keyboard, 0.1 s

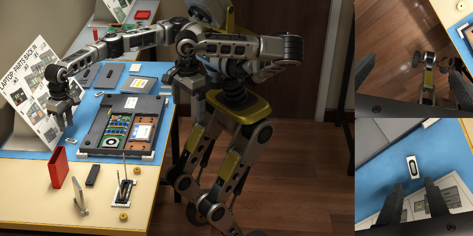R -431 981 1460, 1 100 0, -44 0 -90, 32. L 5 783 1241, 0 100 0, -57 0 82, 110. Base. Camera 1054, -2 55 83, 100 3 0

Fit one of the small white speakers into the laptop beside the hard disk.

-
